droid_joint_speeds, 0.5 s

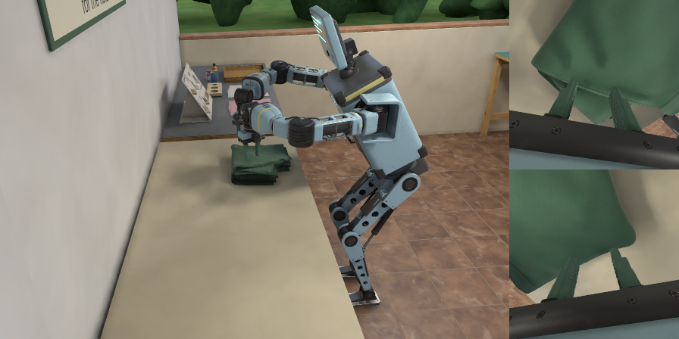R joints 129 18 -104 77 102 -81 -18, 583 -82 915, 1 1 -100, 97 -25 1, 46. L joints 120 26 -90 87 91 -90 0, 559 118 915, 1 0 -100, -88 -48 -1, 46. Torso joints 380. Base. Camera 619 1917 1764, -3 -89 -46, -100 5 -3

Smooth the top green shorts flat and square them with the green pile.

[0.04, -0.07, -0.06, -0.11, 0.05, 0.05, 0.61, 0.58, 0.00, -0.05, 0.01, -0.14, -0.03, 0.01, 0.47, 0.58, -0.001, 0.000, 0.000, 0.000]
